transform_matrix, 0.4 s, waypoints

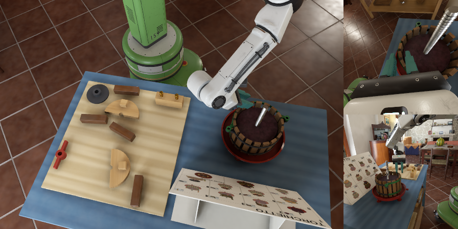R 767 -164 172, 40 65 -65, 85 -53 0, 26. Base. Camera 999 -657 1014, -39 27 -88, 65 76 -5
matrix: 0.347 0.847 0.402 0.767 0.547 -0.531 0.647 -0.164 0.762 -0.004 -0.648 0.172; gripper: 0.026
base: 0.000 0.000 0.000

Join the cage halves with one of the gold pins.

matrix: 0.420 0.767 0.486 0.742 0.502 -0.642 0.580 -0.231 0.756 0.000 -0.654 0.203; gripper: 0.036
